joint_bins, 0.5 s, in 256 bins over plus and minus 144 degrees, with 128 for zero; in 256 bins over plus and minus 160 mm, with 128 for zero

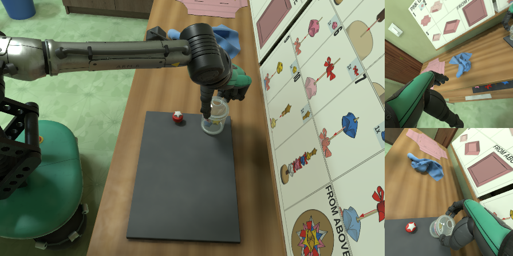R joints 68 60 -71 63 105 -50 -43, 594 -403 85, 0 0 -100, 82 57 0, 49, tips 15 15 124, 24 79 125, 6 80 126, -11 43 56, -22 42 51. L joints 36 3 -42 121 -2 -114 42, 431 -8 208, 0 0 -100, -100 0 0, 96, tips 15 12 123, 21 -106 124, 4 -106 125, -13 -107 122, -28 -104 102. Torso joints 275. Camera 369 -799 538, 26 59 -76, 94 -33 6

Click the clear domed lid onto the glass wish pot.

128 127 128 127 128 128 127 90 128 121 129 128 131 128 128 131 129 128 128 128 128 128 128 128 128 128 128 128 128 128 255 128 128 128 128 128 128 128 128 128 128 128 128 128 128 128 128
